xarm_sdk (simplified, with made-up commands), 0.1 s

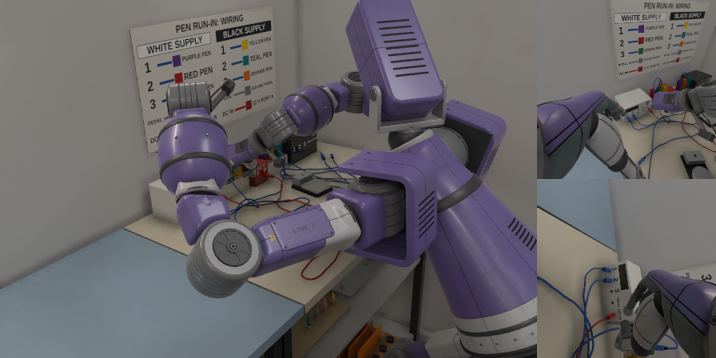R 585 14 924, 40 -41 -82, 76 65 4, 11, tips 17 29 107, 17 65 108, 6 44 74, -10 40 66. L 451 232 1077, -8 -49 -87, -99 17 0, 96, tips 15 12 123, 21 -106 124, 4 -106 125, -13 -107 122. Base. Camera -272 939 1456, 58 -71 -40, -79 -61 -5
right.set_servo_cartesian([585.3, 14.4, 923.7, 176.9, 34.4, 128.7])
right.set_gripper_position(93)
right.move_thumb(17.4, 29.1, 106.7)
right.move_index(17.4, 65.5, 107.7)
right.move_middle(6.0, 43.7, 74.1)
right.move_ring(-9.9, 40.2, 65.7)
left.set_servo_cartesian([451.3, 231.9, 1076.6, -180.0, -29.8, -99.9])
left.set_gripper_position(850)
left.move_thumb(15.1, 12.0, 123.1)
left.move_index(21.1, -105.7, 124.2)
left.move_middle(4.0, -106.2, 125.3)
left.move_ring(-12.5, -106.9, 121.5)
base.move(0.0, 0.0, 0.0)

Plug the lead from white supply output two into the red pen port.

right.set_servo_cartesian([566.8, 37.7, 907.1, 177.8, 23.3, 121.2])
right.move_thumb(17.4, 28.2, 106.5)
right.move_index(17.1, 65.3, 107.5)
right.move_middle(6.0, 44.3, 73.9)
right.move_ring(-9.9, 40.2, 65.8)
left.set_servo_cartesian([451.4, 231.8, 1076.8, -180.0, -29.8, -99.9])
